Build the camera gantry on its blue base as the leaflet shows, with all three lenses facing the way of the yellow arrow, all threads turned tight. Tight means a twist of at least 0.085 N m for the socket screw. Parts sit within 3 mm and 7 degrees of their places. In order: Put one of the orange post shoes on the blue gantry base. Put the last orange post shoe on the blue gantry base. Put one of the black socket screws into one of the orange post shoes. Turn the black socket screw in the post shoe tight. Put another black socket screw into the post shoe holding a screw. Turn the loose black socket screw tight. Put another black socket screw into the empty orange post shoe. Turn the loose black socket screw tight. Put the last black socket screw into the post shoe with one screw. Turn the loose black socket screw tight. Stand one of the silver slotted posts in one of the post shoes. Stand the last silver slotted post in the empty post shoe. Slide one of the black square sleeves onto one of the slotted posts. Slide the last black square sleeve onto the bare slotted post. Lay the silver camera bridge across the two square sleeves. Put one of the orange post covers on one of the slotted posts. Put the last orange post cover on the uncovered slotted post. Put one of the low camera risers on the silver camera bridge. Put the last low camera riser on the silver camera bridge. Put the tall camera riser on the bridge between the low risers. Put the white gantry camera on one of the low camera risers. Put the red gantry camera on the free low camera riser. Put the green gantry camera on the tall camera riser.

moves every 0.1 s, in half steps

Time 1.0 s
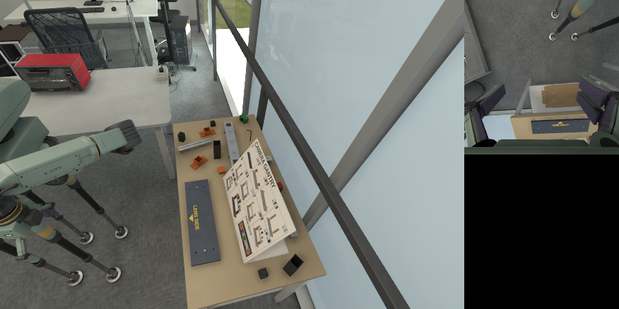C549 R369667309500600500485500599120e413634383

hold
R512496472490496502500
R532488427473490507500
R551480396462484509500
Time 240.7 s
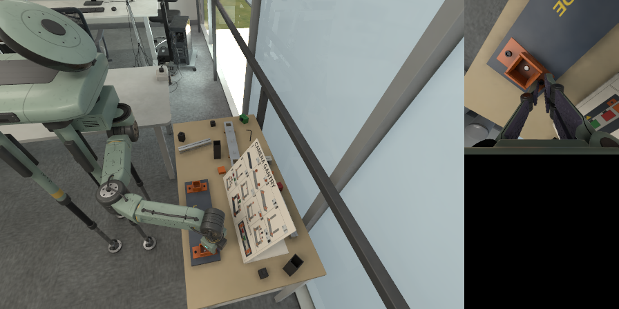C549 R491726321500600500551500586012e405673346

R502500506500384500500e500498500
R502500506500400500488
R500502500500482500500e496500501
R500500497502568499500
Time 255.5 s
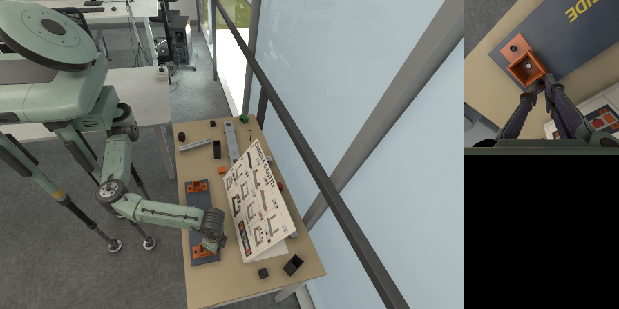C549 R491726322500600500534500594012e404673346

hold
R500500500500496500500
hold
hold
hold
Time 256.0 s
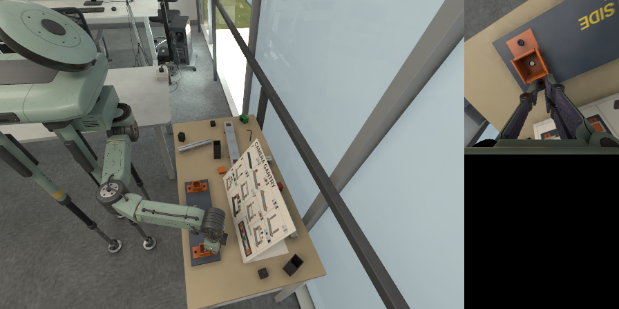C549 R491726322500600500524500597012e405673346

R500500503500450500500
R501500504499408498500e499496498
R501500504499432498500
R500498500500476500500
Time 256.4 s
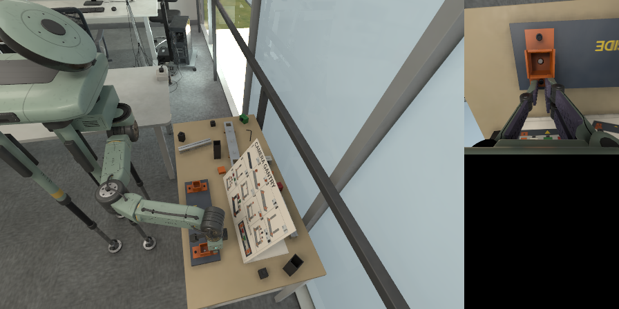C549 R491726322500600500481500598012e404673346

hold
R500500500
R500500500500510500488
R500500497500550500500
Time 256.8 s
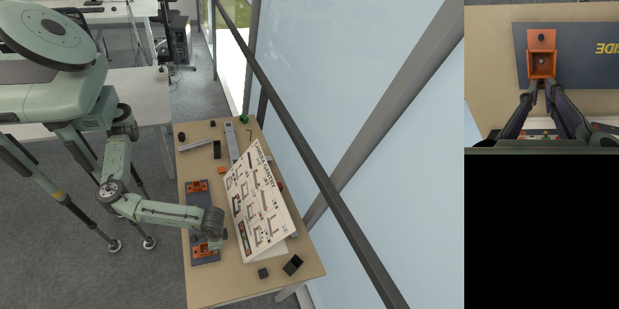C549 R491726322500600500482500598011e404673346

R499500496498594501500e503498500
R499500496500610500500
R497500495500604500500e496496501
R498500497500568500500
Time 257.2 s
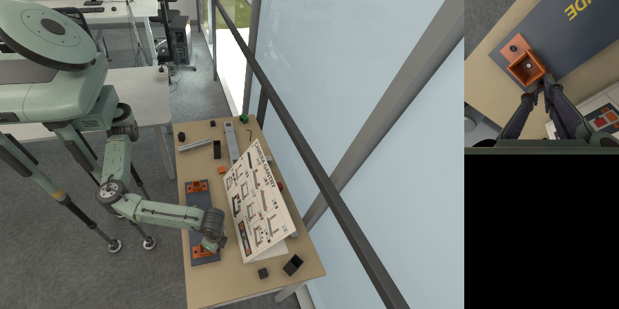C549 R491726321500600500553500585009e404672346

R500500500500520500510
R501500504500458500504
R502500506500408500500
R502500506500386500500e500496500
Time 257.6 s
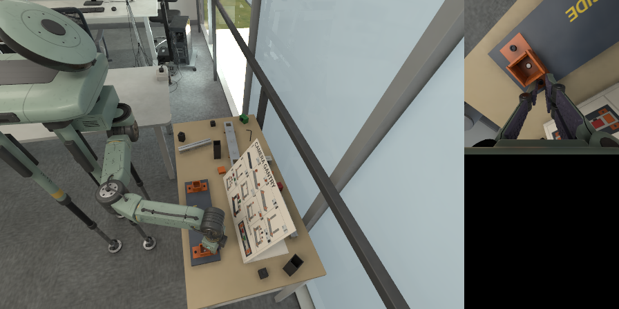C549 R491726322500600500533500594013e404673346

R502500506500396500487
R500500500498482501500
R500500497500568500500
R499500496500608500500e498496501
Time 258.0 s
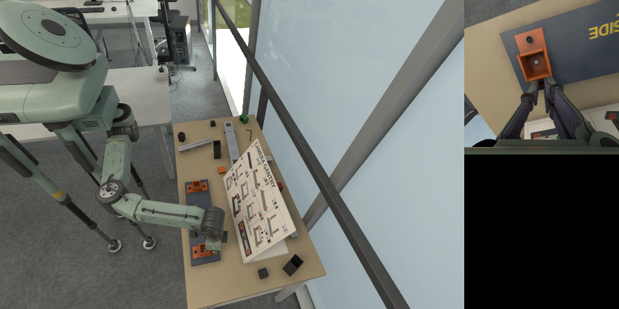C549 R491726322500600499516501599009e404673346

R499500496500606500500
R498500497500570500500
R500500500500518500510
R502500503500456500504
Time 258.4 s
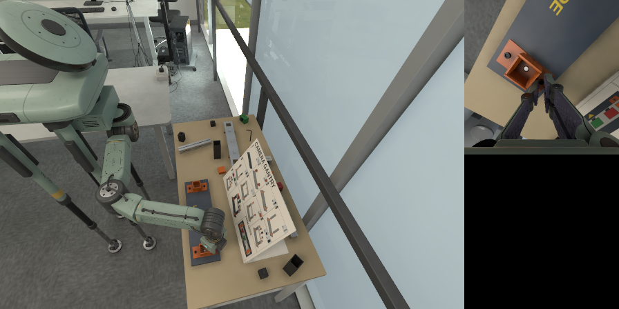C549 R491726321500600500561501579010e404673346

R502500506500408500500e502500499
R502500506500388500500
R501500504500398500487e497496500
R500502500500482500500
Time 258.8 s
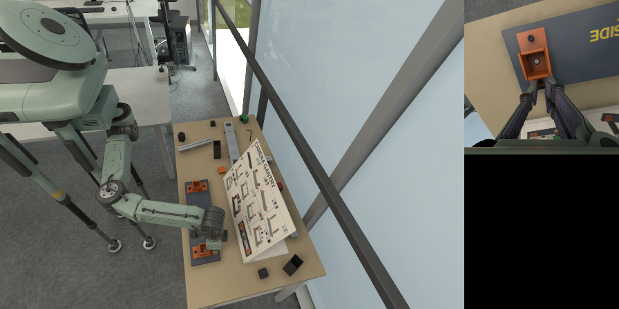C549 R491726322500600499493501600010e404673346

R500500497500568500500
R499500496502610499500e500498500
R497502495502608499500
R498502497500568500500
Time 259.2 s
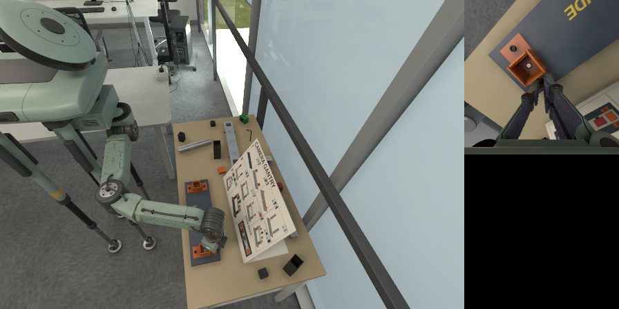C549 R491726321500600500553500585008e404673346

R500502500500520500510
R501500504500458500504e500494500
R502502506500406500500
R502502506500384500500
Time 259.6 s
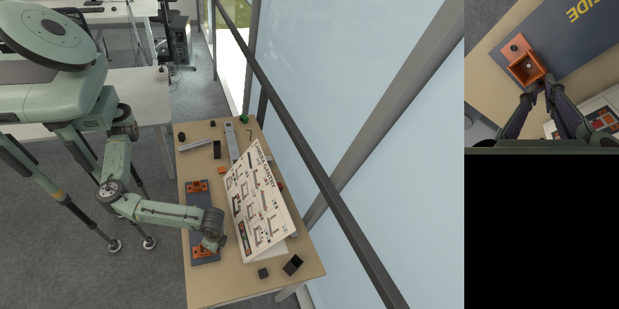C549 R491726322500600500531500595012e404673346

R502500506500400500488e502498499
R501500502500482500500
R500498497500568500500
R499498496500608500500e503498500
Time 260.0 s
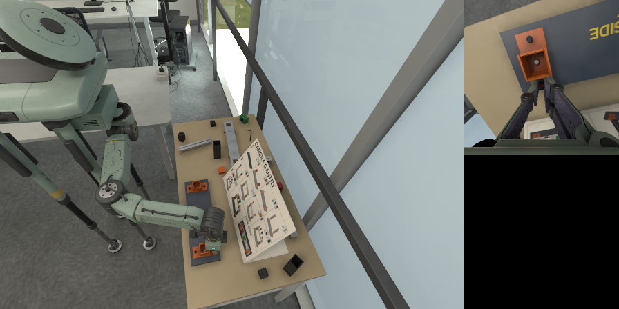C549 R491726322500600500515500599009e404673346

R499498496500608500500
R498498497500568500500
R500498500500520500510
R502498503500458500504e500496500
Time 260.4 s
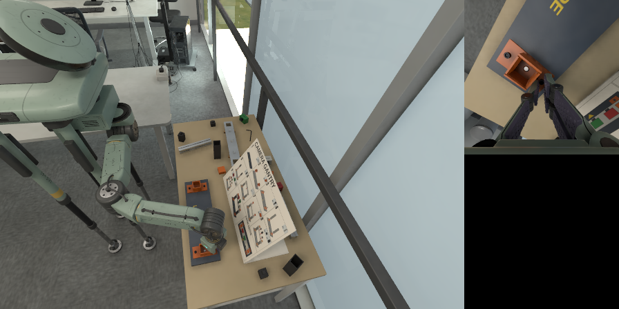C549 R491726321500600500561501579009e404673346

R503498505500408500500
R502500506500386500500e500496500
R499502506500400500487
R498500501500478500500
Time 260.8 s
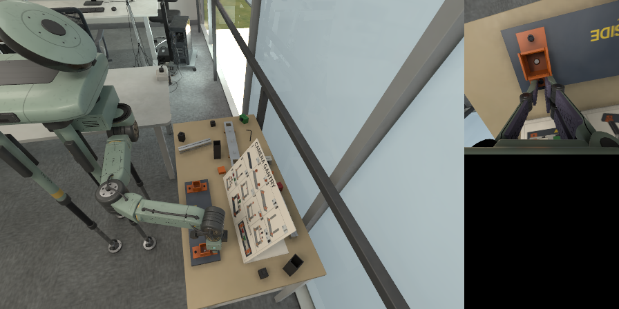C549 R491726322500600499493501600010e404673346

R500500497500568500500e503496500
R499500496500608500500
R498500494500606500500
R498498497502568499500
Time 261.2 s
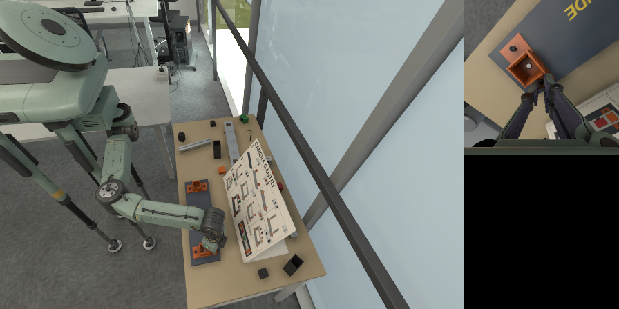C549 R491726321500600499545501589009e404673346

R500498500502520499510
R502498503500458500504e500494500
R502498506500406500500
R502502506500386500500e500496500
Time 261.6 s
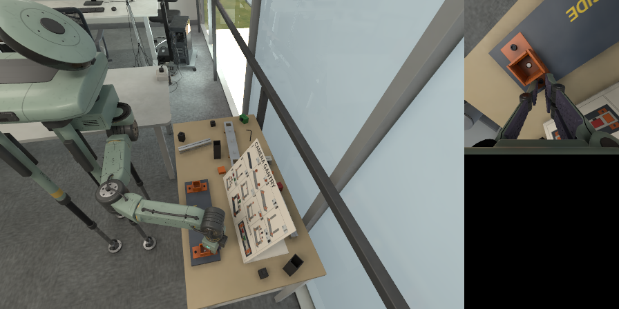C549 R491726322500600500532500595013e404673346

R501502504500398500487
R500498500500482500500
R500498497500568500500
R499500496500608500500e500496500
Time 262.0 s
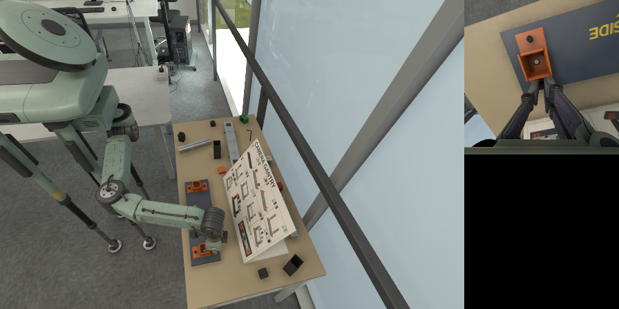C549 R491726322500600500515500599008e404673346

R497500495500608500500
R498500497500568500500
R500500500500520500510
R501500504500456500504
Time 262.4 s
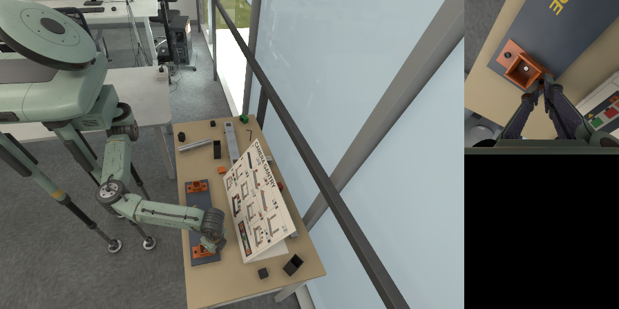C549 R491726321500600500561500579008e404673346

R502500506500406500500e500496500
R502500506500388500500
R502500506500402500488
R501500502500480500500e500498500
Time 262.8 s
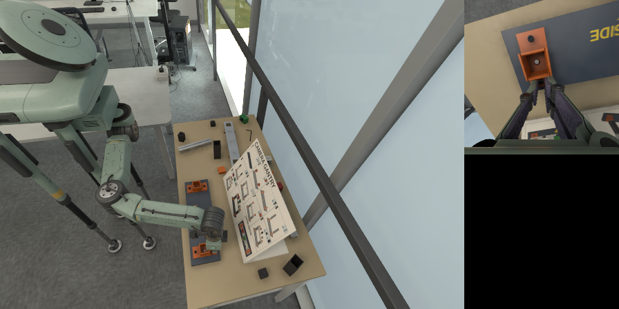C549 R491726322500600500493500600010e404673346

R500500497500566500500
R499500496500608500500e503496500
R497500495500606500500
R498500497502566499500
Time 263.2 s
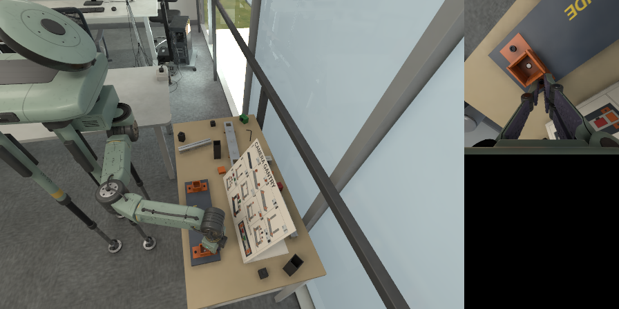C549 R491726321500600499553501585009e404673346

R500500500502520499510
R502500503500458500504e500496500
R502500506500408500500
R502500506500386500500e500498500
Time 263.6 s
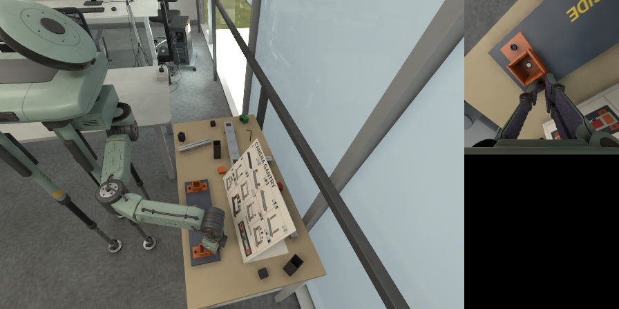C549 R491726322500600500531500595013e404673346

R501500504500400500487
R500498500498482501500
R500498497500570500500e503494500
R499498496500608500500
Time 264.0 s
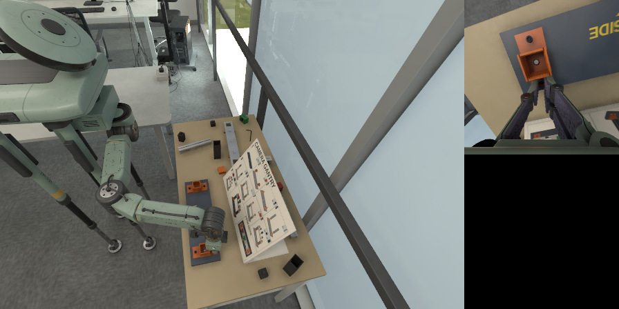C549 R491726322500600500516500599009e404672346

R497498495500604500500
R498498497500566500500
R500498500500526500510
R501498502500492500504
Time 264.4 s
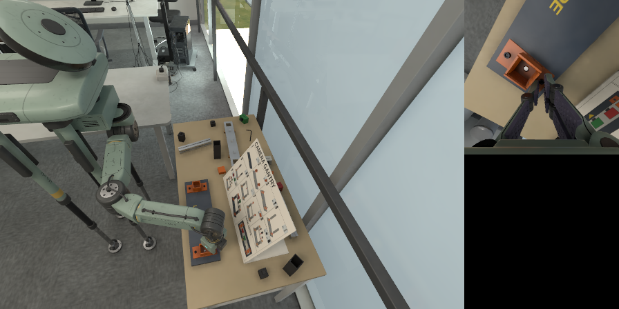C549 R491726321500600500562501578010e405673346

R501500502500470500500e496496501
R500502503500460500500
R500500503500460500500
R501500502500460500500
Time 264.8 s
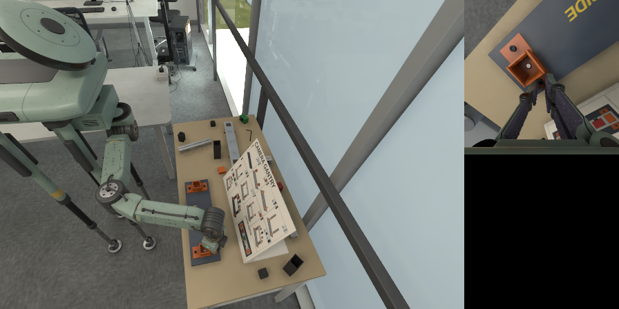C549 R491726322500600500540500591013e404673346

R501500502500456500500
R501500504500430500500e502496499
R501500504500406500500
R500500503500436500500
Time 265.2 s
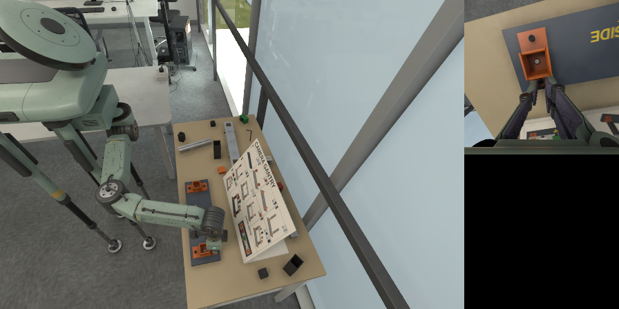C549 R491726322500600500490500599013e404673346

R500502503500476500500
R500500500
hold
R500500500500510500487
